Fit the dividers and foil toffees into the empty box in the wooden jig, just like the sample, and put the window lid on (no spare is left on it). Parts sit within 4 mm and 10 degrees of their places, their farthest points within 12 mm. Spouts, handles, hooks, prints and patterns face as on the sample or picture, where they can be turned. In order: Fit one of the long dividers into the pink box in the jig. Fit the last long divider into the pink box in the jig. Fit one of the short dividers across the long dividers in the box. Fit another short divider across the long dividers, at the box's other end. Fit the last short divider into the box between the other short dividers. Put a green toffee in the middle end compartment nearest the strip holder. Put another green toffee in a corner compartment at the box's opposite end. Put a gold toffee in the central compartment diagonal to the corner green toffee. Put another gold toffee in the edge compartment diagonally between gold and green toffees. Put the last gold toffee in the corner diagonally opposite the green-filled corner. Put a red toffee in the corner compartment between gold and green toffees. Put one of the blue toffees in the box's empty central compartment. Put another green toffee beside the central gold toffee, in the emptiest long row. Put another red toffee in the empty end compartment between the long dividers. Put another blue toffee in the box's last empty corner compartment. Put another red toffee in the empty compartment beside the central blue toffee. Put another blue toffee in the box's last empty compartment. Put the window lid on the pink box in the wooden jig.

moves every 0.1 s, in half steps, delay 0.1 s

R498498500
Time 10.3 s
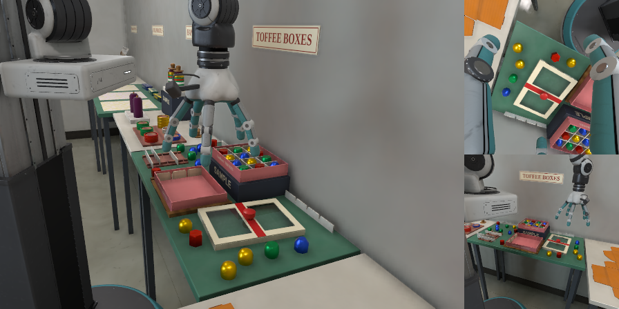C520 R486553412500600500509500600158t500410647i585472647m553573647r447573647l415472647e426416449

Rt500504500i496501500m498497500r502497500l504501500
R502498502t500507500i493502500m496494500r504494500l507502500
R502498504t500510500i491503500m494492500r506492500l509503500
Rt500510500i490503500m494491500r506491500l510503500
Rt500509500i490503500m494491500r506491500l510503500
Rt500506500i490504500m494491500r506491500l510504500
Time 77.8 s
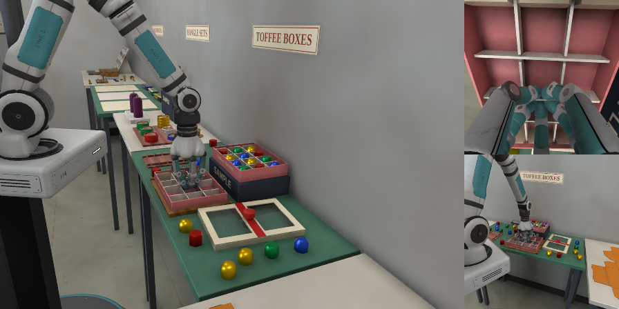C520 R465608485502600495587496451008t500486646i512495647m506510648r493509648l489497649e401468468

Ri501500500m501500499l500499499
Rt500497500i503500500m502502499r499501499l498499499
Rt500493500i507499500m505505499r497505499l495498499
R500498498t500492500i508499500m506507498r496506499l492497498
Ri506499500l494498498
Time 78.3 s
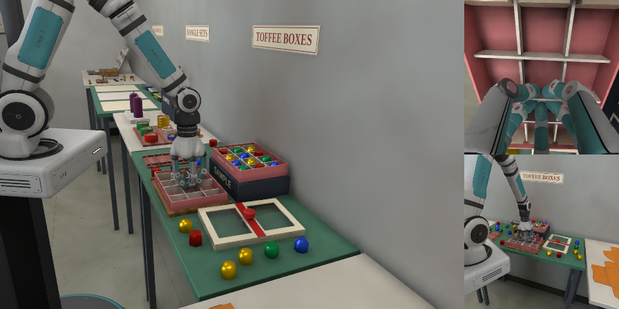C520 R465609484502600495587496451013t500483646i515495646m508512647r492510647l486496648e401468468

Rt500499500i501500500m502502500l497499499
Rt500502500i498500500m500500501
R498498498t500504500
hold
hold
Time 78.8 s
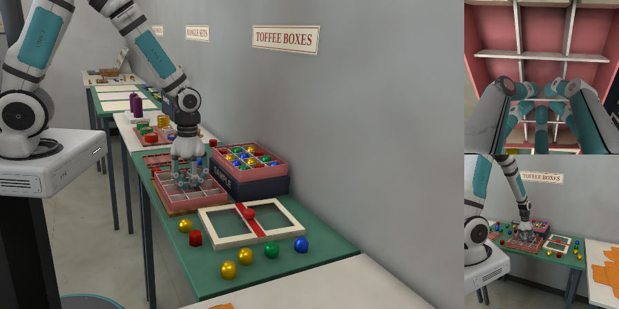C520 R465609484502600495587496451022t500480646i518494646m511516646r489515647l482494646e401468468

R498488498m500500501
R498478498
R496478502502502500500
R494484506506504502500m500499499
R494494506508502503500
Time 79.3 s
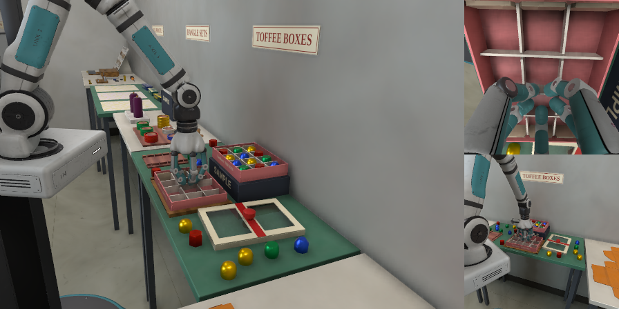C520 R465605485502600495587496451022t500481646i518494646m511516647r489515647l482494647e398467467

R496502504508502501500
R496508502
R496512500
R498510500
R498506500
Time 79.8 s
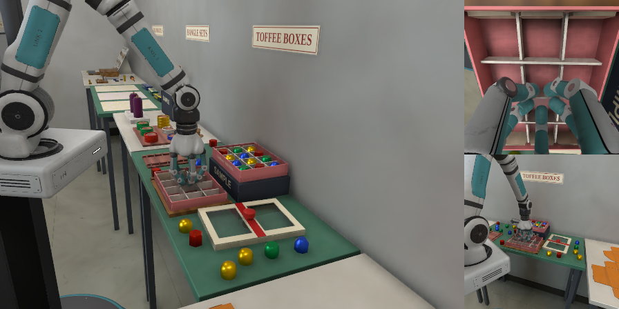C520 R464607486500600500586500449021t500481646i518494646m511515646r489515647l482494646e399467467

hold
R498500498
hold
hold
R498492504
